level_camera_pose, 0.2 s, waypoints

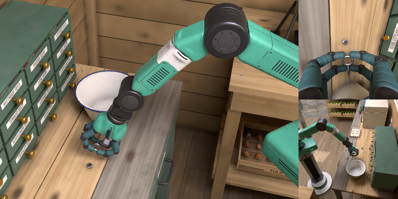R -137 958 878, -44 90 4, -89 -44 12, 7, tips 18 -13 130, 18 10 131, -18 9 130, -18 -10 130. Camera 1006, 2 66 76, 100 -3 0
R466740470456590504411456512007t500500500i500500500m500500500r500500500

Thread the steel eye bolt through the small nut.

R462737468444583505427448545000t500502499i500495498m500496498r500505497
